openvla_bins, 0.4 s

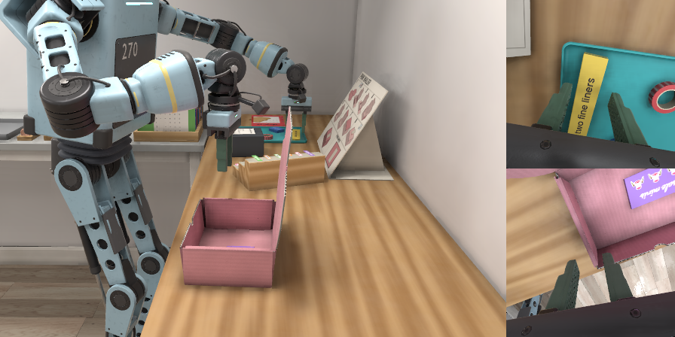R -62 -11 1101, -2 95 31, -20 30 -93, 30. L 160 -149 1910, -1 95 31, -100 -4 8, 46. Base. Camera 494, 1 -95 -31

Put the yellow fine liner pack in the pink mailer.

128 128 128 128 128 128 70 127 145 130 128 128 128 107 128 128 128
